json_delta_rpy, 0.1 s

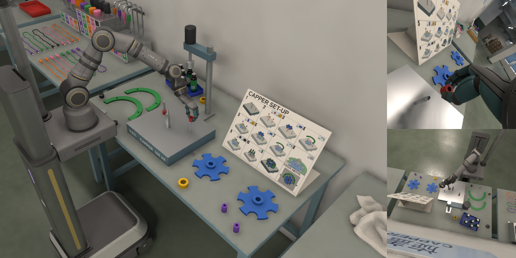R 432 -323 172, 0 0 -100, -1 -100 0, 14, tips 13 25 104, 21 51 105, 5 52 105. Base. Camera -375 -1205 1082, 53 57 -63, 74 -68 1

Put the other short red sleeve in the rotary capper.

{"arm": {"position": {"x": 3.0, "y": 5.3, "z": 0.5}, "grip": 0.00}}
